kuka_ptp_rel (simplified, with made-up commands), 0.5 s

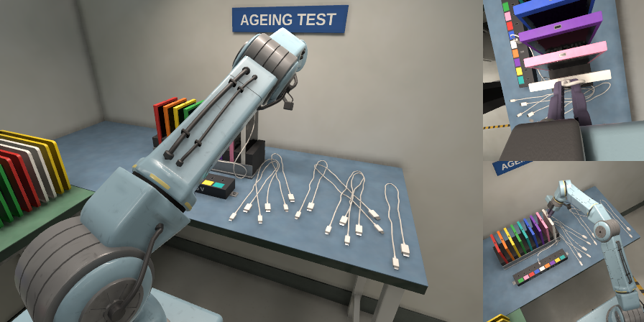R joints 18 59 39 46 -26 95 -115, 737 49 1031, 1 58 -82, 100 0 0, 11. Torso joints 496. Camera -77 -248 1271, 82 34 -45, 38 -92 0

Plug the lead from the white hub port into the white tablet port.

PTP_REL {A1 0.16, A2 -0.27, A3 -0.14, A4 -1.18, A5 -0.57, A6 1.86, A7 -0.85}
GRIP(25.5)
